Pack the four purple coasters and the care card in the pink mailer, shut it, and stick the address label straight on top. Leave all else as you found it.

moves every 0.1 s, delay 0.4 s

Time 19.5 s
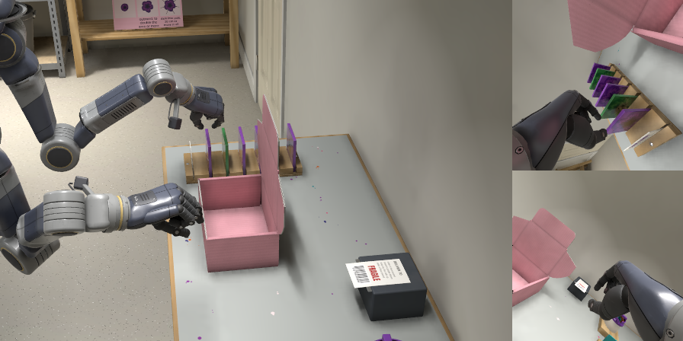C531 R469694526557579523573438530009t515529624i515563625m506544575r490540566l478539560e386721547 L468723673493585553401500487009t515470625i515436625m506456574r490460566l478461559e382720641

hold
L498499500
hold
hold
L499499500
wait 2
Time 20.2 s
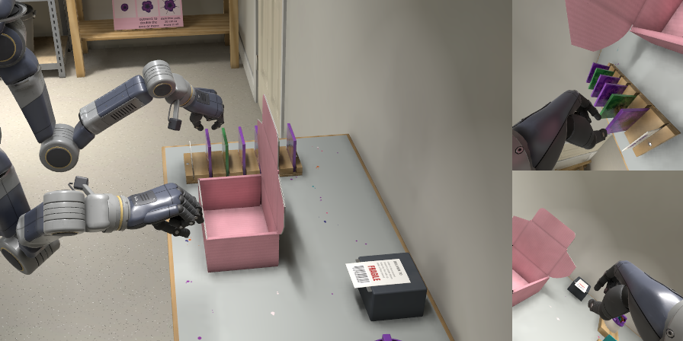C531 R469694526557579523573438530009t515529624i515563625m506544575r490540566l478539560e386721547 L468724673493585552401500486009t515470625i515436625m506456574r490460566l478461559e381721641

L499510500
L500520500
L499521501
L499517500
L499512500
L499506500
L499503500
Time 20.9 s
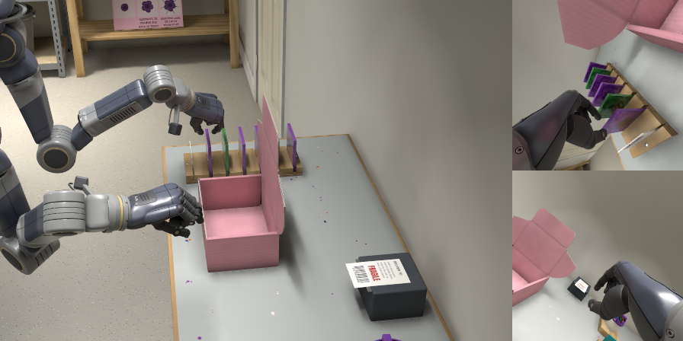C531 R469694526557579523573438530009t515529624i515563625m506544575r490540566l478539560e386721547 L468728673493585552401500486009t515470625i515436625m506456574r490460566l478461559e379721641

hold
hold
hold
Lt500493500i500505500
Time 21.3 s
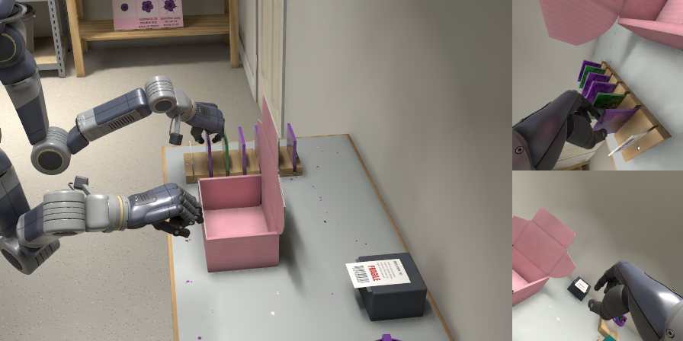C531 R469694526557579523573438530009t515529624i515563625m506544575r490540566l478539560e386721547 L468734674493585553401500487009t515470625i515436625m506456574r490460566l478461559e376722640

hold
Lt500493500i500505500
Lt500494499i501505500
Lt500494499i501505500
Lt500498499i500502499
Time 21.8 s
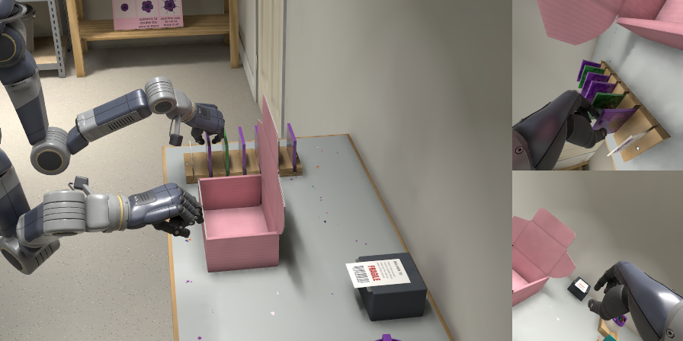C531 R469694526557579523573438530009t515529624i515563625m506544575r490540566l478539560e386721547 L468734674493585552401500486003t515466625i515440626m506456574r490460566l478461559e376722640

Lt501494498i501506498m500500499r500500499
Lt501490496i501510496m500500497r500500497l501500497
Lt501488496i502511496
Li502511496m500500497r500500497
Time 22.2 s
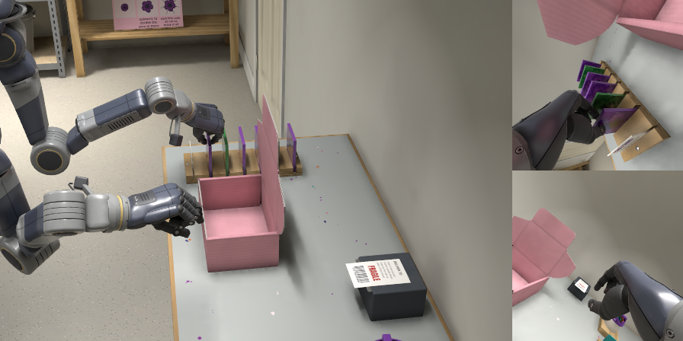C531 R469694526557579523573438530009t515529624i515563625m506544575r490540566l478539560e386721547 L468734674493585553401500487000t515462625i516442626m506456574r490460566l478461559e376722640

L499493500m500500497r500500497l501499498
L499483500m500500497l501499498
L499472498500501500500m500500497r500500497l500499498
L500462495501503501500
L502461486503508504500m500500497r500499497l500500498
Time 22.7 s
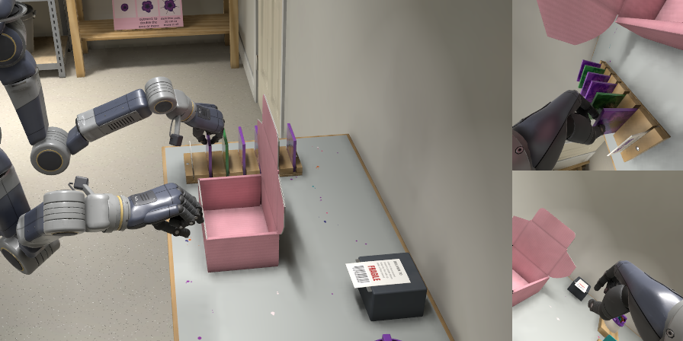C531 R469694526557579523573438530009t515529624i515563625m506544575r490540566l478539560e386721547 L468734674493585552401500486000t515461624i516443625m506456571r490460563l479461557e376722640

L505467474506515507500
L507475466508520510500m500500497l500499498
L507483464508522511500
L507489464508523511500m500499498r499499499
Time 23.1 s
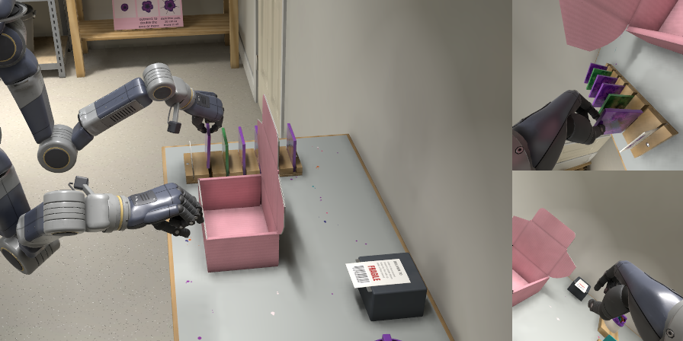C531 R469694526557579523573438530009t515529624i515563625m506544575r490540566l478539560e386721547 L468723673493584553401499489000t515461624i516443625m507456568r490460559l479460554e381720641

L507493464508523511500
L507496464507523510500
L507498464507523510500m500500499r500499499l500499499
L507500465507523511500
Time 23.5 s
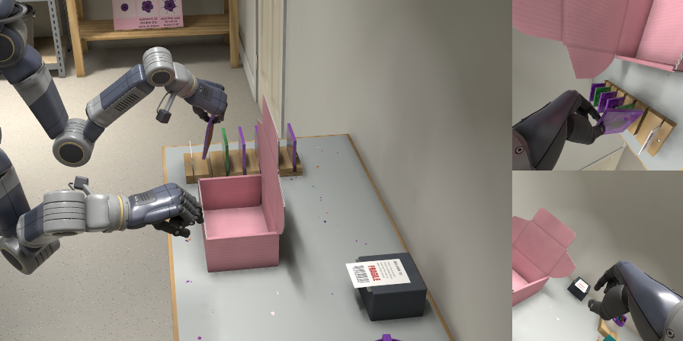C531 R469694526557579523573438530009t515529624i515563625m506544575r490540566l478539560e386721547 L471712660499578563402486516000t515461624i516443625m507456564r490459557l478459552e391717642

R499500500 L508501465507523511500
L508501465508522510500
L508501465508523510500
L508502466507523510500
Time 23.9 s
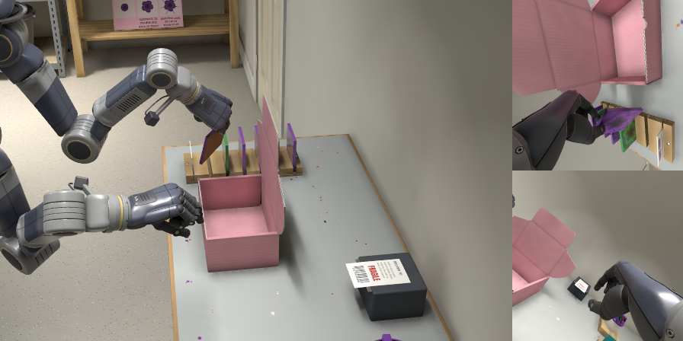C531 R469694526557579523573438530009t515529624i515563625m506544575r490540566l478539560e386721547 L475709644511570571418467546000t515461624i516443625m507455563r490458556l478458552e397714641

L508503466507523510500
L507503467507522510500
L507504468506521510500
L506507474505518508500
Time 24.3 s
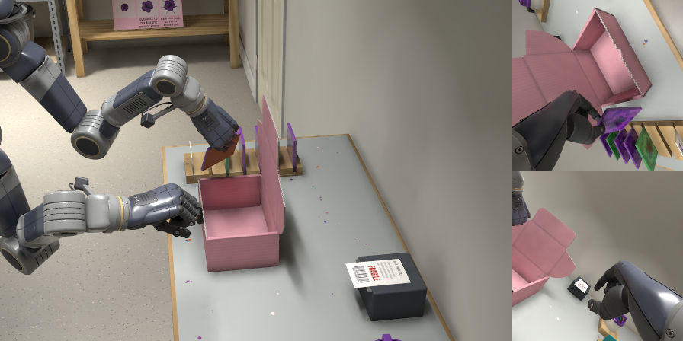C531 R469695526557579523573438530009t515529624i515563625m506544575r490540566l478539560e386721547 L480710628525564573445448565000t515461624i516443625m507455563r490458556l478458551e404709638

L503509483504512505500
L501508491502506502500
hold
L499500501500501500500
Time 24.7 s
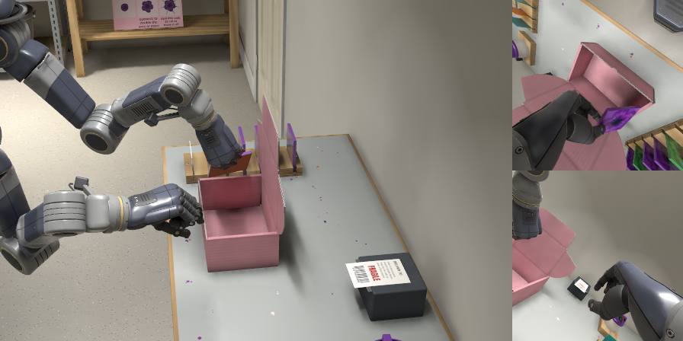C531 R469695526557579523573438530009t515529624i515563625m506544575r490540566l478539560e386721547 L485712611541561568482433572000t515462624i516443625m507455563r490458556l478458551e412702633

hold
hold
hold
L499510501
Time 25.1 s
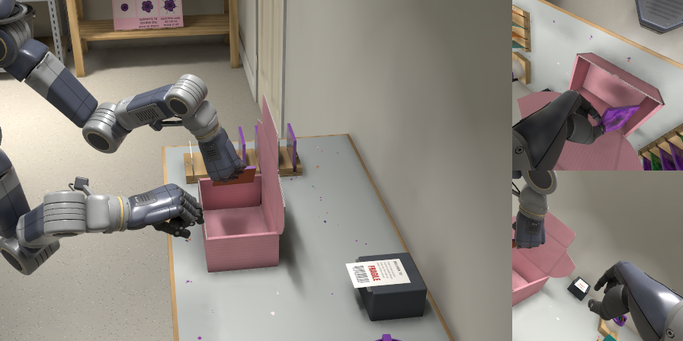C531 R469695526557579523573438530009t515529624i515563625m506544575r490540566l478539560e386721547 L486715608544561566490430571000t516462624i516443625m507455563r490458556l478458551e413702632

L499522501
L499533502
L499539503499500500500
L499538503
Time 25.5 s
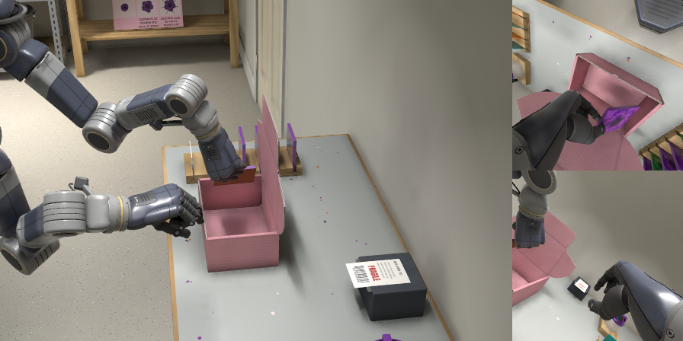C531 R469695526557579523573438530009t515529624i515563625m506544575r490540566l478539560e386721547 L486716608545561566490430571000t516462624i516443625m507455563r490458556l478458551e412703633

L499532502
L499524498
L499517495
L499516491
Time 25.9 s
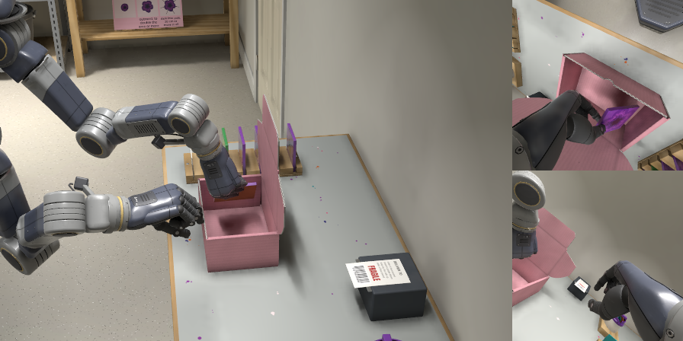C531 R469695526557579523573438530009t515529624i515563625m506544575r490540566l478539560e386721547 L486729609544561565490431571000t516462624i516443625m507455563r490458556l478458551e407707634

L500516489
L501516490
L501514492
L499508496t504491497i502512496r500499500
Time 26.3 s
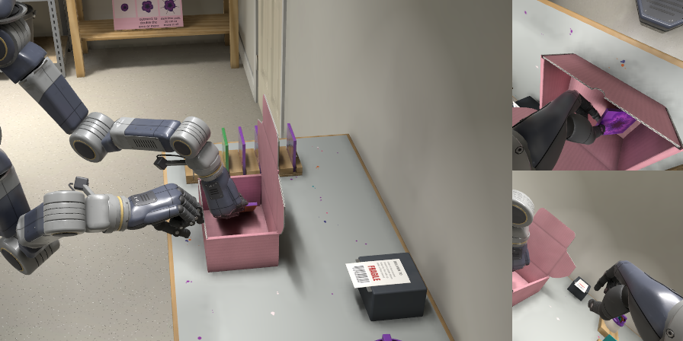C531 R469695526557579523573438530009t515529624i515563625m506544575r490540566l478539560e386721547 L487742607544561565490431572000t514461624i516443625m507455563r490458556l478458551e404710633

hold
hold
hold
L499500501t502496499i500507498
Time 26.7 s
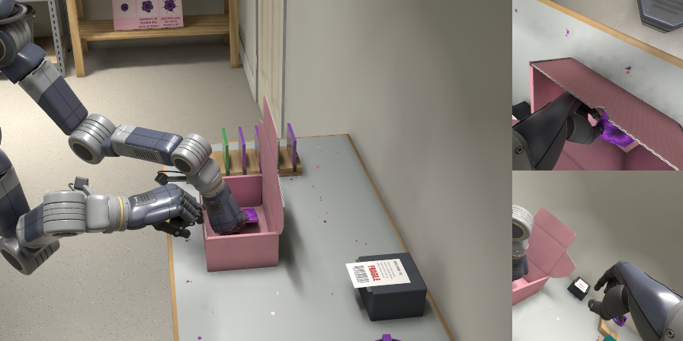C531 R469695526557579523573438530009t515529624i515563625m506544575r490540566l478539560e386721547 L487748603545561566490431571000t513460624i516442626m507455563r490458556l478458551e404709632

L500501500t499500500i499500500
L499502500t500502500i500499500
L499501501t501503500i501498499
L499501501t501504500i500497499
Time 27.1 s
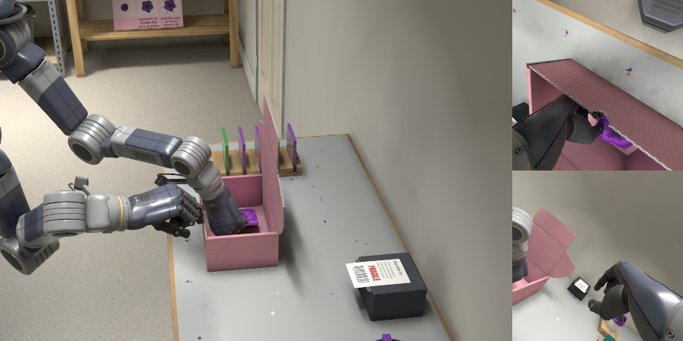C531 R469695526557579523573438530009t515529624i515563625m506544575r490540566l478539560e386721547 L487749603545561565490431571000t513460623i517441626m507455563r490457556l478458551e404709632

Lt501508500i499495499m500500502r500501502l500501501
L499500500t501507501m500501507r500502505l501502504
L499501499t502505501i499498500m500502508r500501504l500501503
L500500495i499500500m500501506r500503504l501502505
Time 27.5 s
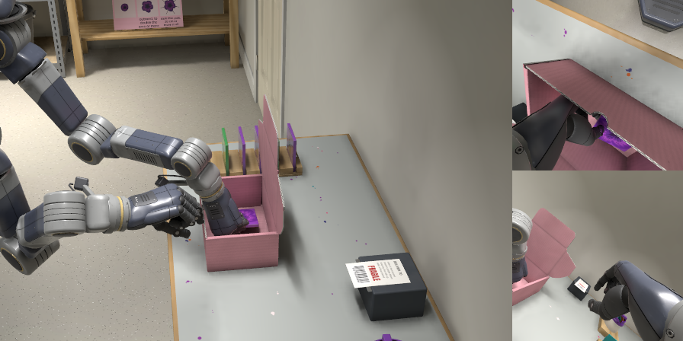C531 R469695526557579523573438530009t515529624i515563625m506544575r490540566l478539560e386721547 L487750603545561565490431572001t513463623i517438626m507455563r490457556l478458551e404710632

L500499492t501501500m499499503r500502504l500500503
L500499491m500500502l500500503
L500497493t500501500i500502500m500500502r500500502l500500502
L499491496m500500502r500500502
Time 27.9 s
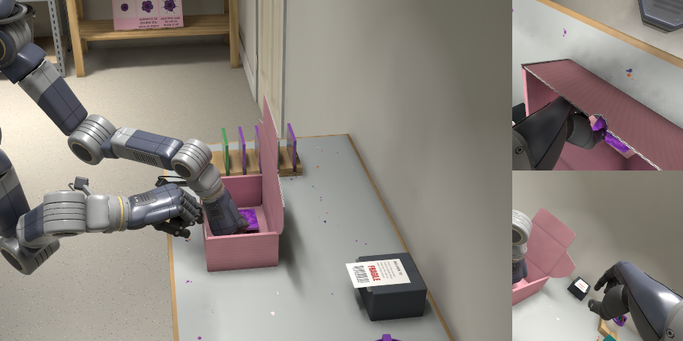C531 R469695526557579523573438530009t515529624i515563625m506544575r490540566l478539560e386721547 L487750602545561565490431572010t515470624i515433626m507457570r490459561l478460555e404709631

L499484499i500502500m500500502
L499474503499498499500r500499501l501500501
L498465508499496498500r500499501
L496460520497491496500l500501501
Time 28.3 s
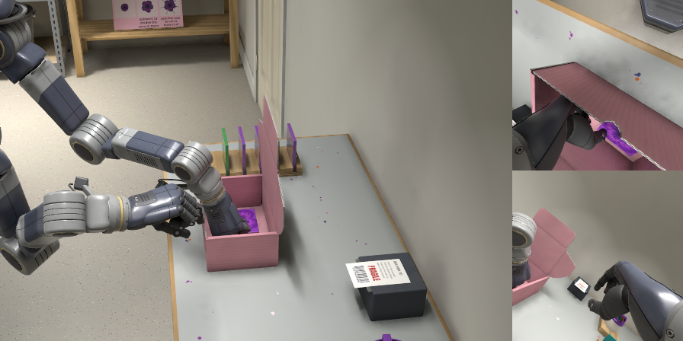C531 R469695526557579523573438530009t515529624i515563625m506544575r490540566l478539560e386721547 L488749599545561565490431572010t515470624i515434626m507457573r490461564l478460558e405708630

L495460532495486494500
L494466540494481492500
L494473544493479491500
L494478545493478490500
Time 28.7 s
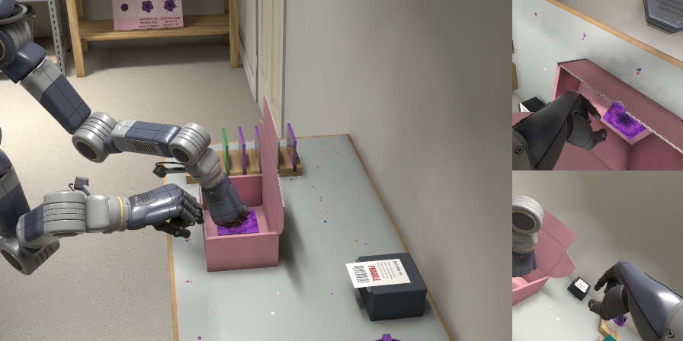C531 R469695526557579523573438530009t515529624i515563625m506544575r490540566l478539560e386721547 L487737601543561566486432572009t515470624i515435626m507457574r490460566l479460559e407707630

L494482545493478490500l501500500
L495485543493478490500
L496488542493478490500
L497491541493478490500
